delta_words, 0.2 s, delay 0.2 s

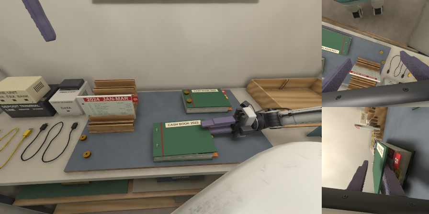R 168 399 302, -99 15 -4, 15 99 1, 38. L -202 36 145, 0 100 0, -87 0 -50, 128. Base. Head -30 43. Camera 493, 0 69 73, 100 0 0

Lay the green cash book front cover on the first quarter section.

R right 23 away 3 close 1 E501500
